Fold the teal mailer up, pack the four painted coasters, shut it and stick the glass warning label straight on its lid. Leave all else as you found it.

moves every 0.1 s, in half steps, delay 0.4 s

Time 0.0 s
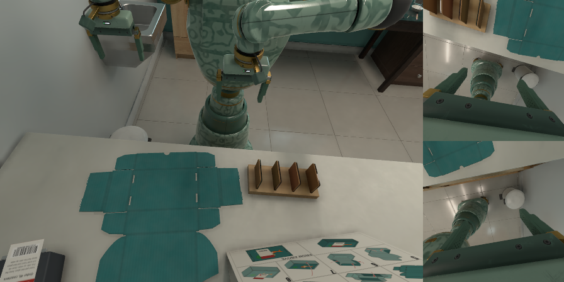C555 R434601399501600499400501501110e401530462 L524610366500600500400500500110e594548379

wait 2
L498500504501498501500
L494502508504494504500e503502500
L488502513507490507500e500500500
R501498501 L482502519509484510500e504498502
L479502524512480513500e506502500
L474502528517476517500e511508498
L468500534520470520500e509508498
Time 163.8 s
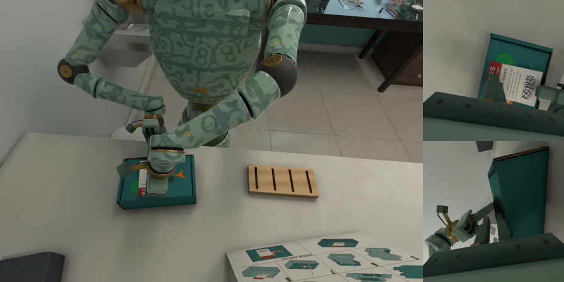C555 R458647332509512401499599512016e386619405 L460652311466594493489503599000e537574349

R467512502500502500533
R482510486 L500506506
R495504483 L499506514
R501498489 L497506530
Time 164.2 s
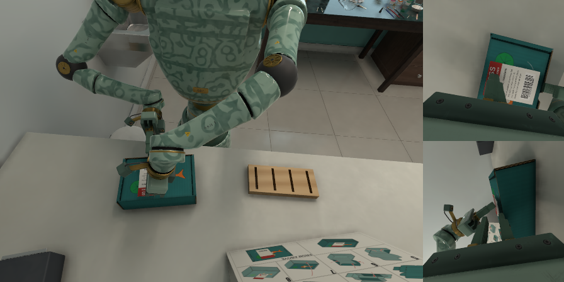C555 R455646340510512401499599512024e382618410 L460652311466594493489503599000e537575349

R500498494 L495508542e501480499
L494508551
L494508559
L493508562
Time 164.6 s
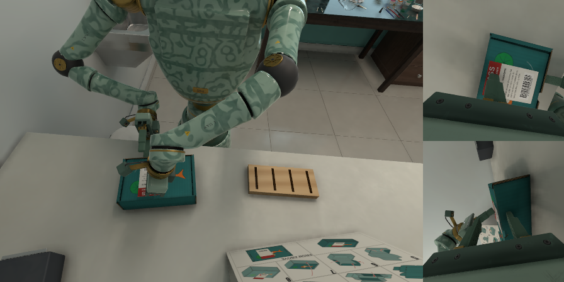C555 R450648339509512401499599512056e380617412 L460652312466594493489504599000e537574349

L493508562
L494508559
L496508549
L496508541
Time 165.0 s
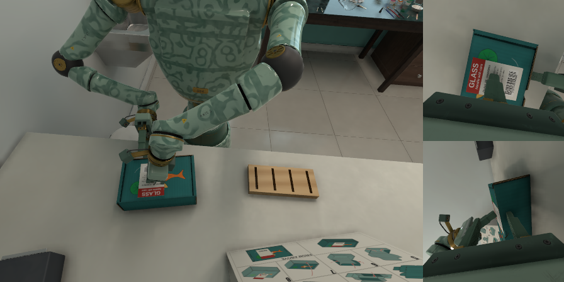C555 R450648339509512401499599512057e380617411 L459652321466594492488505599000e538569348

L497508530
L499506517
hold
L500506506
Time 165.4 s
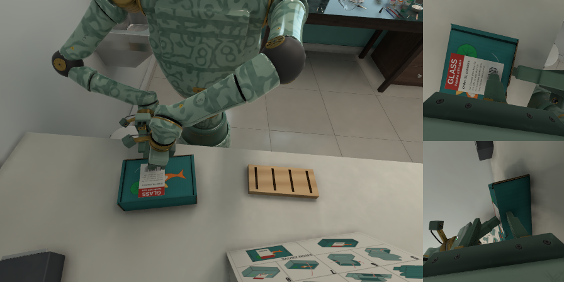C555 R450648339509512401499599512057e380617411 L458653332466594492488505599000e537564349

hold
hold
hold
R498496510 L500482503e499486501
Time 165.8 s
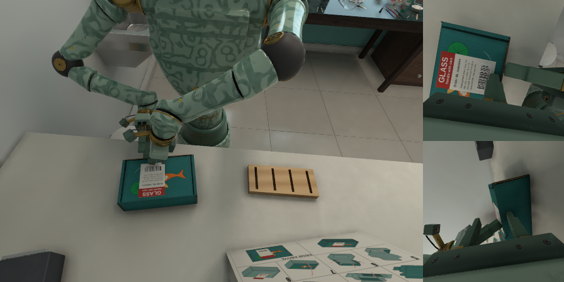C555 R450648339509512401499599512057e380617411 L458653335466594492488504599000e536563349

R493486522 L503456500499502499529e503464503
R475452535e465466521 L515428487493500495500e515442505
R455420537 L533416476489498494540e522430507
R446416527 L556414469484500491540
R451432511 L570422467481500488540
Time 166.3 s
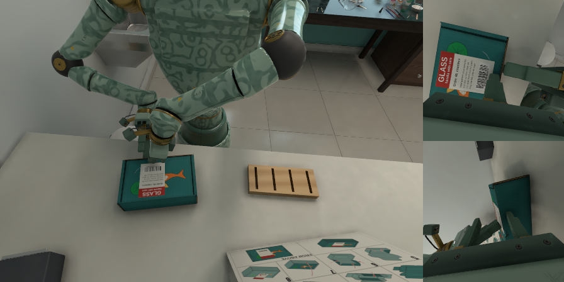C555 R450648340509512401499599512057e379617412 L458650336466594493489504599000e536562349

R471458504 L571436469484498488520
R490486501 L559454477489498491500
L533476486
hold
